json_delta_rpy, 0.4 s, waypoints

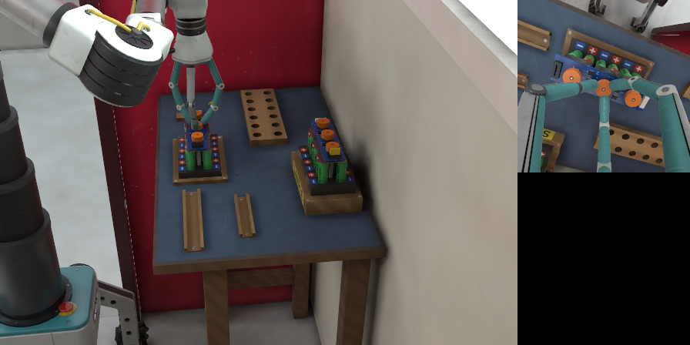R 434 -30 99, 0 0 -100, 18 98 0, 18, tips 0 -15 198, 13 8 199, -13 8 199. Camera 410 -1320 804, 10 83 -55, 99 -12 -1

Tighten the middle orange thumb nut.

{"arm": {"position": {"x": -0.2, "y": -0.1, "z": -0.1}, "rotation": {"roll": 0.1, "pitch": 0.0, "yaw": -0.5}, "grip": 0.00, "thumb": {"thumb_x": 0.0, "thumb_y": 11.6, "thumb_z": -3.4}, "index": {"index_x": -15.3, "index_y": -10.2, "index_z": -6.2}, "middle": {"middle_x": 16.1, "middle_y": -12.1, "middle_z": -7.0}}}
